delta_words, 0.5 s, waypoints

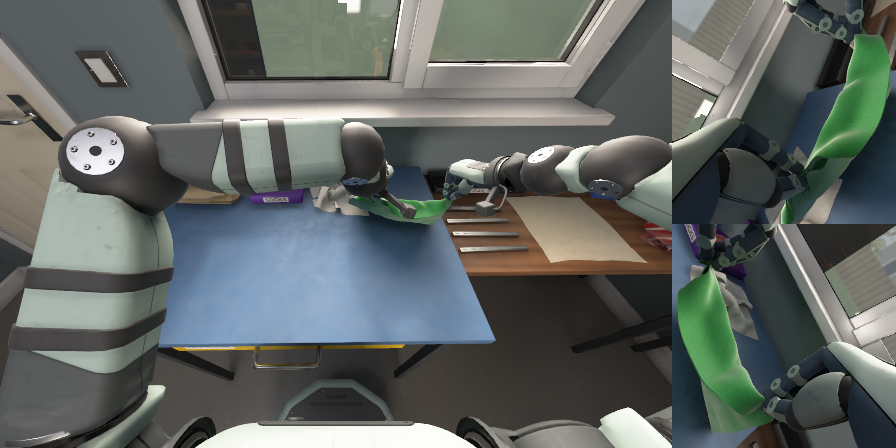R 261 347 397, -1 97 24, -43 -22 87, 0, tips 12 32 104, 19 39 104, 4 38 105, -11 38 102. L 95 349 396, 0 97 25, -44 22 -87, 0, tips 11 -29 105, 18 -42 105, 3 -43 106, -10 -38 102. Base. Head 0 49. Camera 1328, 0 75 66, 100 0 0

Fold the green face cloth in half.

R left 28 up 43 near 24 tipaway 6t503521491i497488495m500494497r500500500 L left 33 up 43 near 23 tipaway 5 close 1t504476490i498514494m502508496r500500500
